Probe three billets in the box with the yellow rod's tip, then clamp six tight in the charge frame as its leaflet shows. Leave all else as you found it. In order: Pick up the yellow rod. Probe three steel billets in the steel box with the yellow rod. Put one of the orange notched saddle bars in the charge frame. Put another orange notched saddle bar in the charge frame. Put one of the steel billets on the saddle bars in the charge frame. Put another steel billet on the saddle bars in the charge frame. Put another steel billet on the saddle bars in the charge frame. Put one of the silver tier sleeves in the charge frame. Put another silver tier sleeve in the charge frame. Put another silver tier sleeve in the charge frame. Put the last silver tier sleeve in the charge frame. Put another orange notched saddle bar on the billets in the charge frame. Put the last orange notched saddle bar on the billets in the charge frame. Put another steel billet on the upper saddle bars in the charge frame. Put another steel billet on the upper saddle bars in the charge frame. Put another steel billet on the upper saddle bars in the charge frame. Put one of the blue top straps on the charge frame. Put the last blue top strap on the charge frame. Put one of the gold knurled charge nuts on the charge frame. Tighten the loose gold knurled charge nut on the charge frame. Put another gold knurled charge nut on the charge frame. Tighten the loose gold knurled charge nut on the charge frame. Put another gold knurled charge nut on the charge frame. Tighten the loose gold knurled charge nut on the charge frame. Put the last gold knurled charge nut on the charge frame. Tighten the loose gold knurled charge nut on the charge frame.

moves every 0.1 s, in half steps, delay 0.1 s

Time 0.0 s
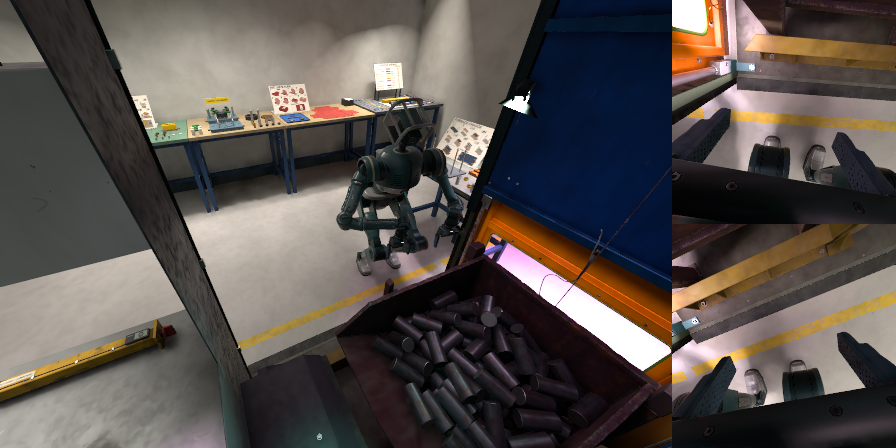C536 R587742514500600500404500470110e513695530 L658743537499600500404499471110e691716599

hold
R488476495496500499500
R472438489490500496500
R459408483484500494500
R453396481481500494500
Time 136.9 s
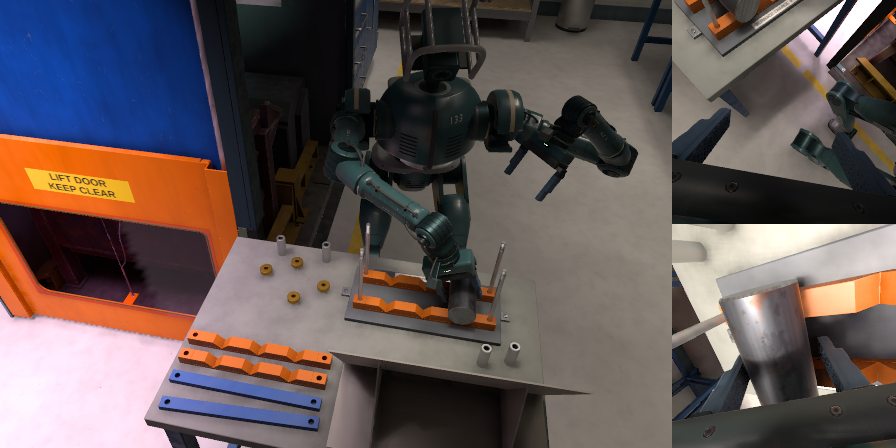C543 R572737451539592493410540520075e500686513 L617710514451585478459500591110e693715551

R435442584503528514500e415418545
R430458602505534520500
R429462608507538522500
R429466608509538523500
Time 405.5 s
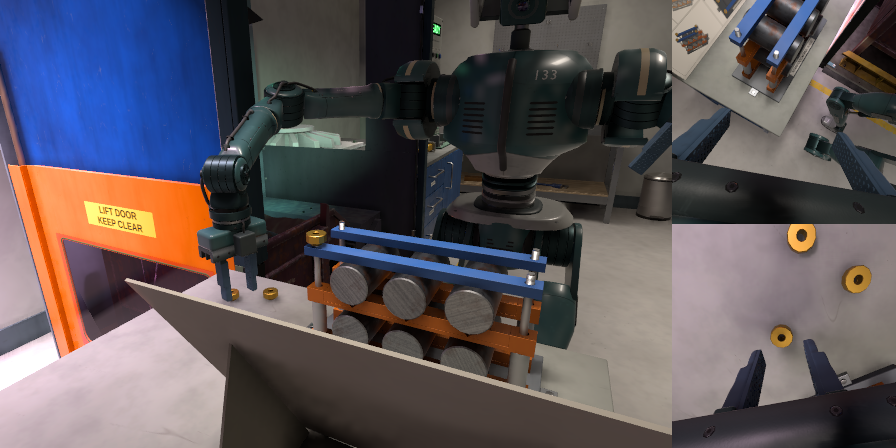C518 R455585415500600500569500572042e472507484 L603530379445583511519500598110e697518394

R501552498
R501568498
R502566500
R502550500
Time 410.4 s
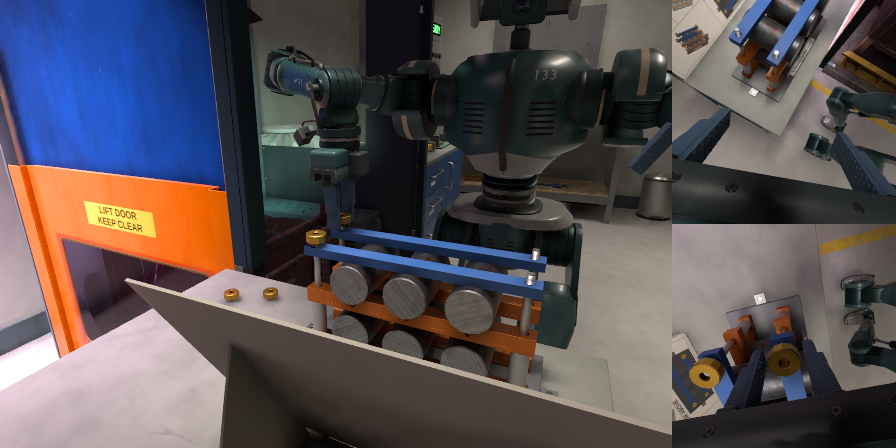C518 R501553415500600501549499587040e474491484 L603530379445583511519500598110e697518394

R500502500500436500500
R500502500500414500500
R500502500500404500500e499502502
R500500502500400500500
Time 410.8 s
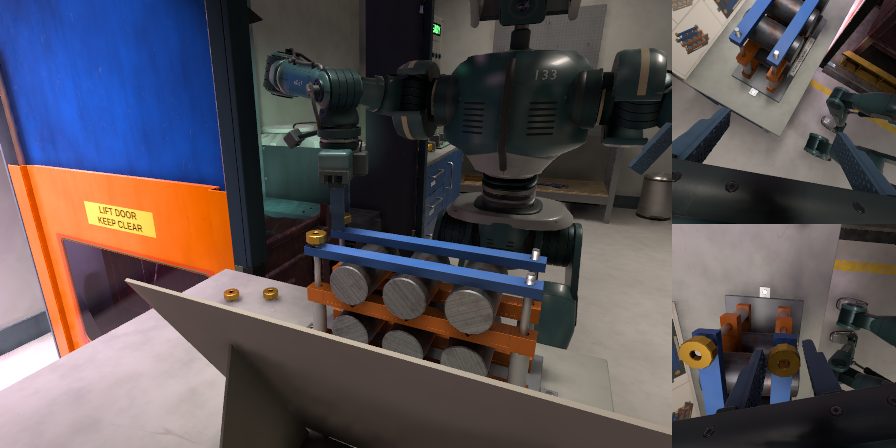C518 R501554415499600501512499599040e473492484 L603530379445583511519500598110e697518394

R500500502500398498500
R500500502500400498500
R500500500500400500500e498508500
R500500500498400500500
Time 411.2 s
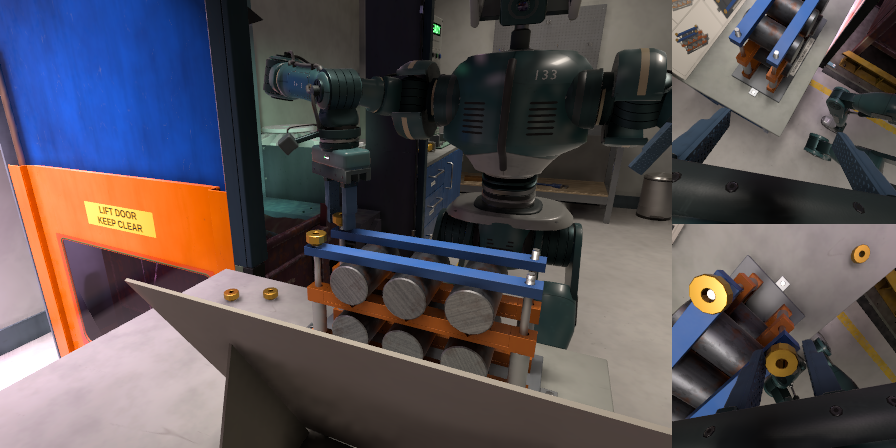C518 R501554415500600501435500576040e473494485 L603530379445583511519500598110e697518394

R500500500498398500500e500502500
R500500502500398500500
R502500500500398500500
R500500500500400498500
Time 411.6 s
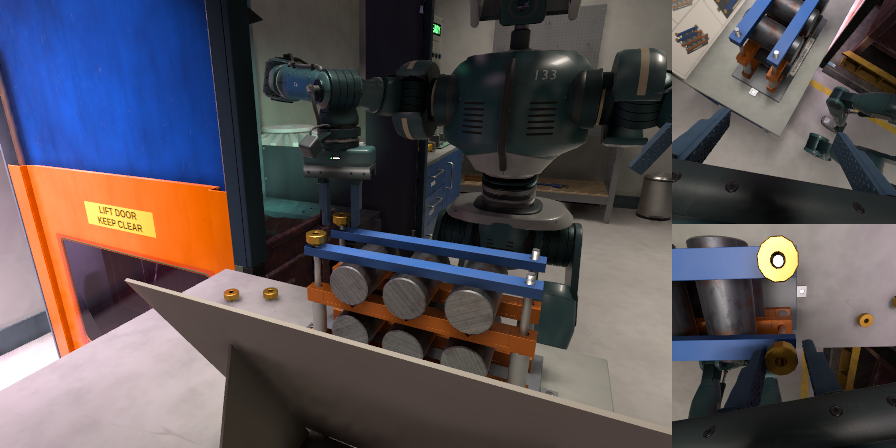C518 R501554415499600500402500520040e473495485 L603530379445583511519500598110e697518394

R498500500500400498500e499504502
R500500502500400500500
R502500501500400500500
R500500502500412500500
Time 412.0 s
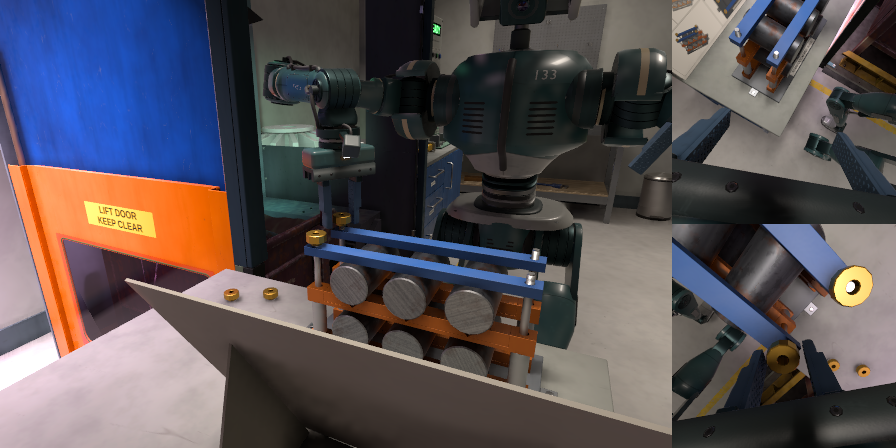C518 R501554415500600500414500449040e472496485 L603530379445583511519500598110e697518394

R498500500498430500500e499498504
R491500513498456500500
R482500529500484500500
R485500539
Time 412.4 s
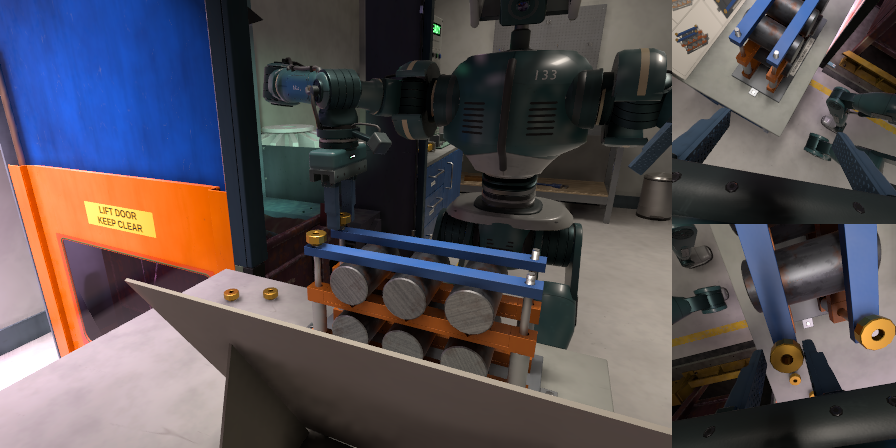C518 R501554416500600500451500413040e472497486 L603530379445583511519500598110e697518394

R501500547
R521498542
R530498532
R534500512
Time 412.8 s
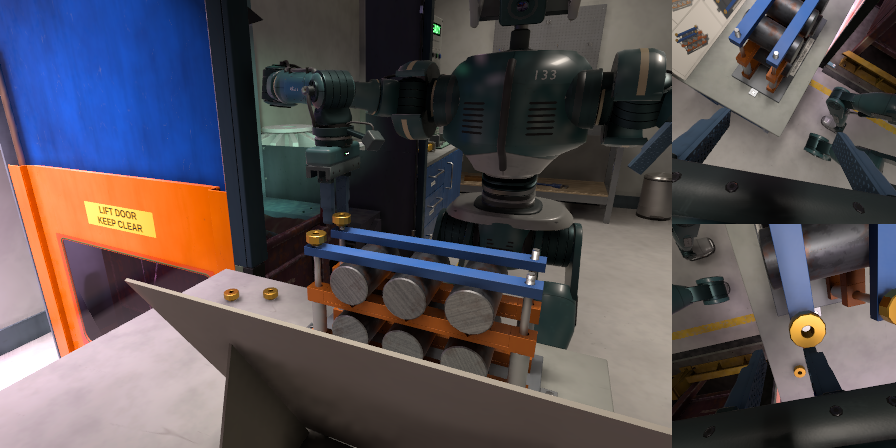C518 R501554425500600500451500413040e470497495 L603530379445583511519500598110e697518394

R538500497
R539500482
R537502474
R521502470
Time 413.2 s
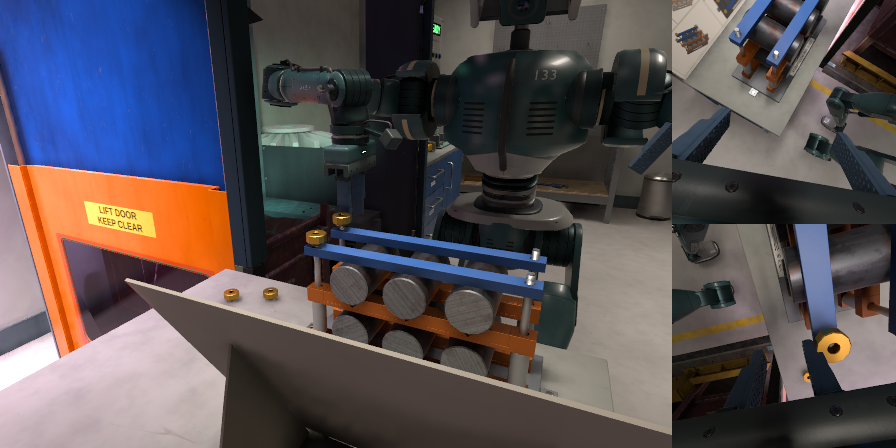C518 R508554424500600500451500413040e471497489 L603530379445583511519500598110e697518394

R503500462e510492467
R484500461
R467502467
R455502486
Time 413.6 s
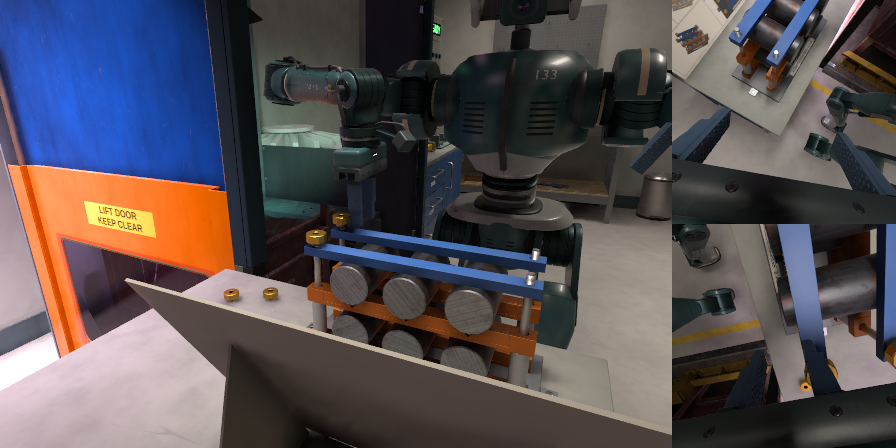C518 R510554418501600501452501412039e473496484 L603530379445583511519500598110e697518394

R448502507
R447502527
R460500539
R479500542
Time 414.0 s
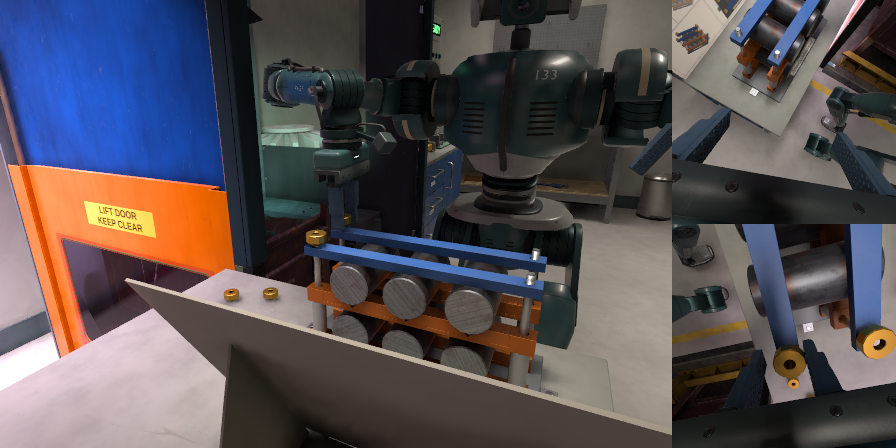C518 R502554416501600499452500412041e472497486 L603530379445583511519500598110e697518394

R499500548
R521500542
R530500532
R532500515
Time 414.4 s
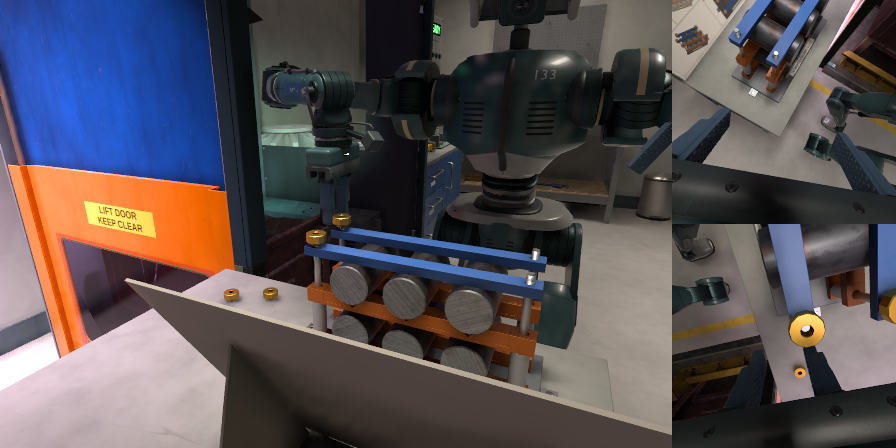C518 R500554424500600500451500413040e470498494 L603530379445583511519500598110e697518394

R538500497e504490483
R539500482
R535500475
R520500471
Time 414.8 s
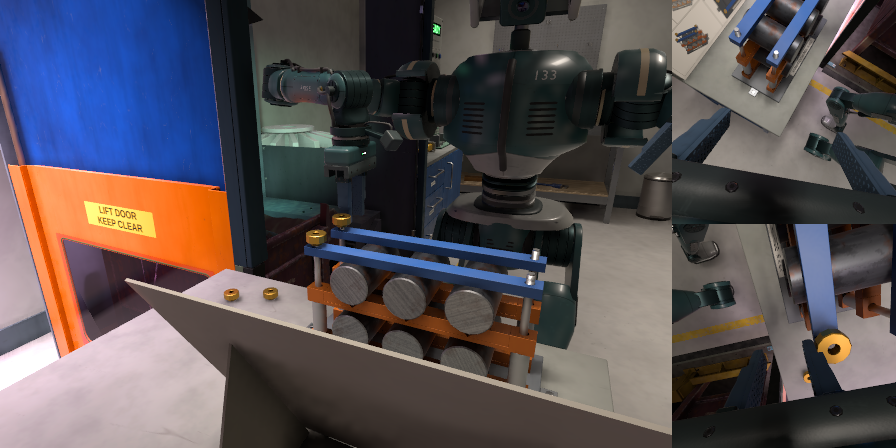C518 R509554424500600500451500413040e471497489 L603530379445583511519500598110e697518394

R503500462
R484500461
R467502467
R455502486
